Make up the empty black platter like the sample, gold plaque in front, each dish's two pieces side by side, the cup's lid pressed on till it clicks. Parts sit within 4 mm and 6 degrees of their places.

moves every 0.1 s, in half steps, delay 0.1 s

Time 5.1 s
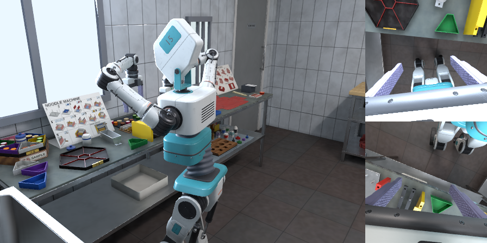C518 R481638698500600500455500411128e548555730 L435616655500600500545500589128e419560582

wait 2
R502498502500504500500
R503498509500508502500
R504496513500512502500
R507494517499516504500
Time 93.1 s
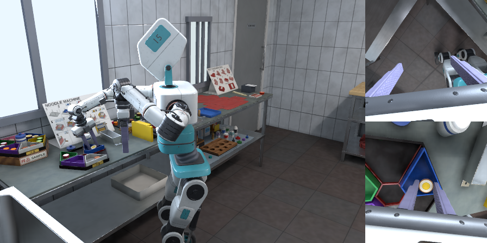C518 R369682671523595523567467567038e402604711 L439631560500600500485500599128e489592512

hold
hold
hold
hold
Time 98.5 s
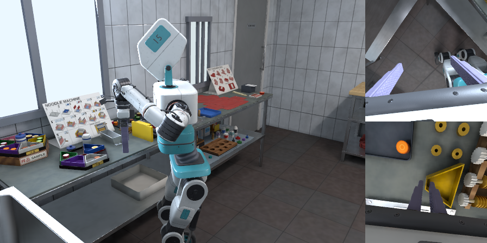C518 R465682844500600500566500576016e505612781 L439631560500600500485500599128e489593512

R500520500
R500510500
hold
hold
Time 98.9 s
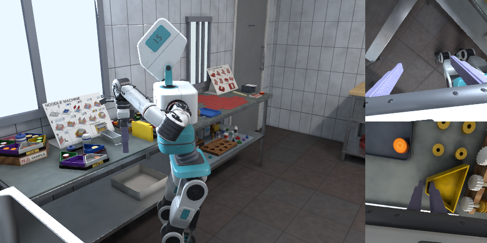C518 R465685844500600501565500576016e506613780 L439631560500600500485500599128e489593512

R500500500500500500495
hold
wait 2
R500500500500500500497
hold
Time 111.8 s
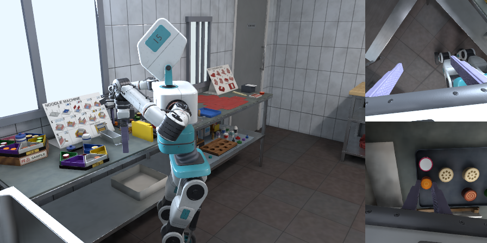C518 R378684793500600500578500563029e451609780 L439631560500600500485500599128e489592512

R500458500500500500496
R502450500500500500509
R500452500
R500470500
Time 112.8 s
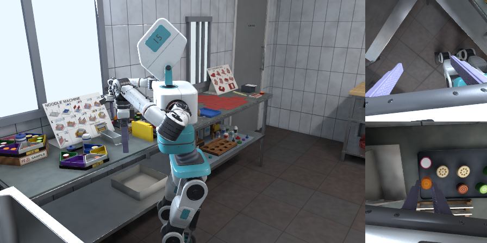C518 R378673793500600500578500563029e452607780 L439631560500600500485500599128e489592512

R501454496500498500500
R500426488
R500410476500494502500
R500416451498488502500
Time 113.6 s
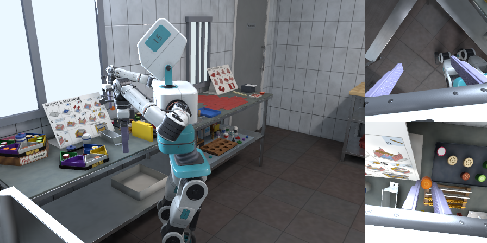C518 R378650771497600498565503576029e452604780 L439631560500600500485500599128e489592512

R499514391493474503500
R499514391494474501500
R499512392493476503500e480500489
R497512392493476503500e472498487
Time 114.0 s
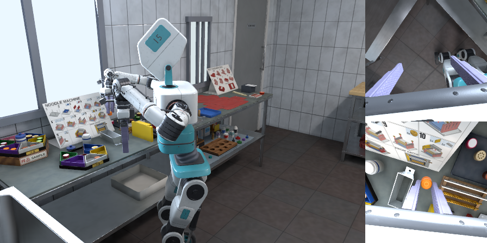C518 R378653747496600494550508586029e449605779 L438631560500600500485500599128e489592512

R495512392493474503500e464500484
R493512392494474501500e457502479
R493512392494474501500e451504474
R491512393493476503500e448504471
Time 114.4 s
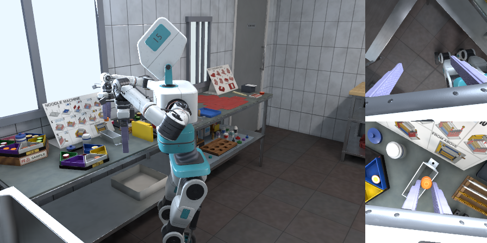C518 R377655724496599489532512594029e439605774 L439631560500600500485500599128e489592512

R491510393493476503500
R489510393494474501500
R489512393494474501500
R487512393494476501500
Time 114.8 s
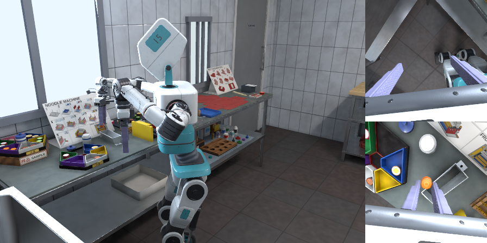C518 R375658700498599484513516598029e427607764 L438631560500600500485500599128e489592512

R484512394494476501500
R484512394494474501500
R482510394494474501500
R482510396494476501500
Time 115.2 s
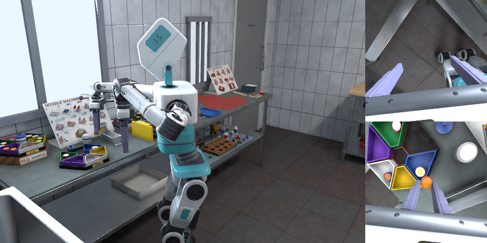C518 R372660676501598480494520598029e414609749 L439631560500600500485500599128e489592512

R480512396492476501500e457502424
R480512396492476499500
R478510395494476499500
R476510397494474501500
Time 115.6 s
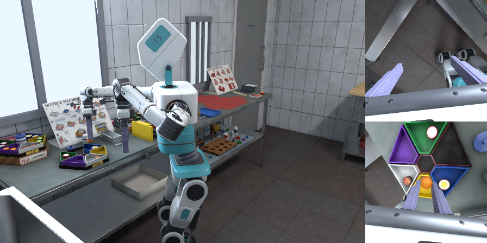C518 R368663653507597476476525594029e405609730 L439631560500600500485500599128e489592512

R476512397494476501500
R476518399494476499500
R476522407496478499500
R482530432496484501500
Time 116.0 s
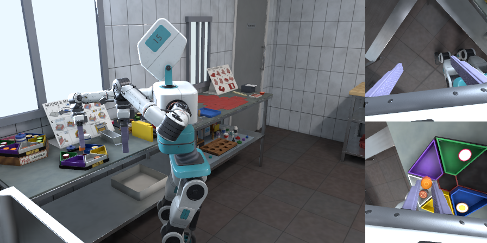C518 R363667631513596475460529587029e402610706 L438631560500600500485500599128e489592512

R488532460498490502500
R494522485498496502500
hold
hold
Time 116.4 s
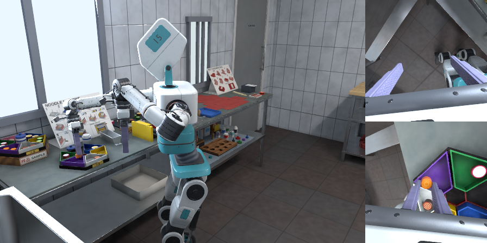C518 R362671626514596474455529585029e403612699 L438631560500600500485500599128e489592512

hold
R498518500
R500538502
R500546502500502500500
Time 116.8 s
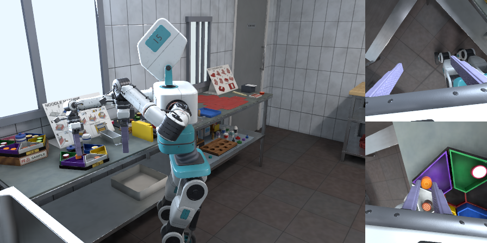C518 R362675626514596474456529585029e403614699 L439631560500600500485500599128e489592512

R500542502
R500526500
R500512500500500500510
R500504500500500500505
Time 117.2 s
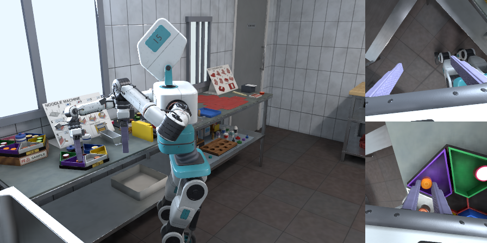C518 R362681626513596474456529585029e403617700 L439631560500600500485500599128e489592512

hold
hold
hold
hold
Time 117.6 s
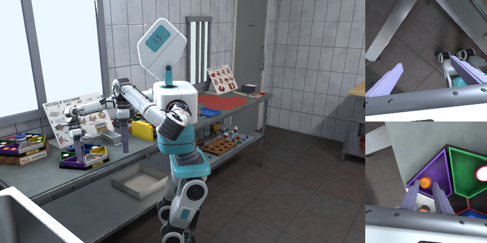C518 R362682626513596474456529585034e403617700 L439631560500600500485500599128e489592512

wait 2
R500476500
R501452504
R506434525502502500500
R512428551502504500510
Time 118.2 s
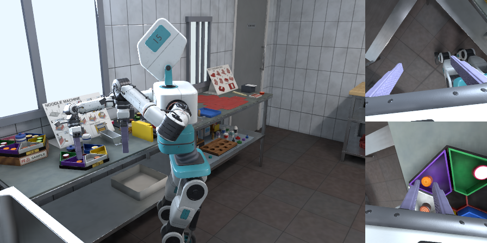C518 R362675627513596474456529585034e402613703 L439631560500600500485500599128e489592512

R518444578502506500500
R523468597504508501500
R526486605506508501500
R525494607506508501500
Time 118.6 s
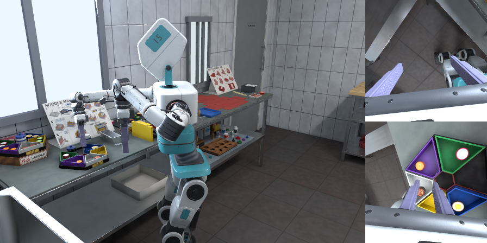C518 R366664645510596476461526588044e404610724 L439631560500600500485500599128e489592512

R527500608504508501500
R527502608504508499500
R525504607506508499500
R526504605506508499500
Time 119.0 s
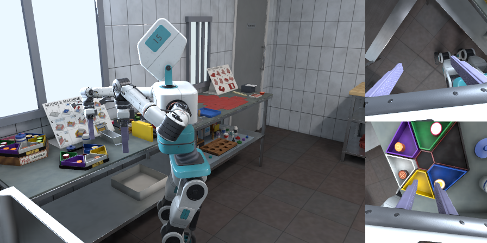C518 R371664669507597478466523591044e412610745 L439631560500600500485500599128e489592512

R525502607506508501500
R525500607506508501500
R525502607506510499500
R526502605504510499500
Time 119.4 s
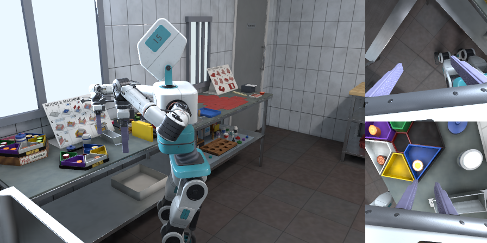C518 R377664692505598482472519594044e424610762 L439631560500600500485500599128e489592512

R526502605504508501500
R527502608506508501500
R527502608506508499500
R525502607506508499500
